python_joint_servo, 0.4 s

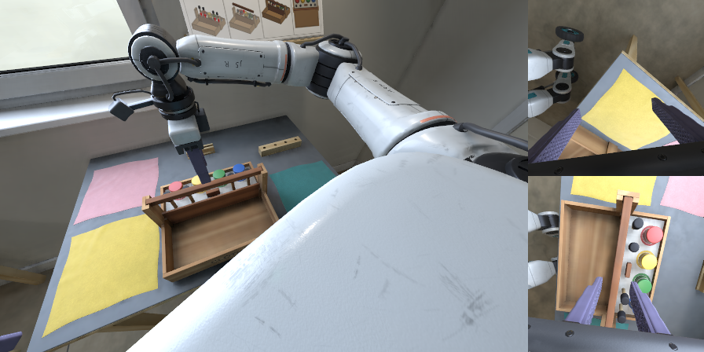R joints 92 34 -82 99 -87 99 -5, 460 -138 208, 0 0 -100, 94 -35 0, 50. L joints 58 64 -56 91 98 -89 -39, 460 318 127, -4 -38 -92, 88 42 -21, 128. Torso joints 346. Base. Head -42 50. Camera 127 -51 551, 48 -43 -77, -67 -74 0
right.servo_j([1.597, 0.594, -1.429, 1.723, -1.521, 1.724, -0.079])
right.gripper.move(0.050)
left.servo_j([1.021, 1.109, -0.969, 1.581, 1.714, -1.557, -0.687])
left.gripper.move(0.128)
torso.move(0.346)
base.move(0.000, 0.000, 0.000)
head.move(-0.733, 0.874)

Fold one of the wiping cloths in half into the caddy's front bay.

left.servo_j([1.313, 0.920, -1.302, 1.460, 1.653, -1.546, -0.996])
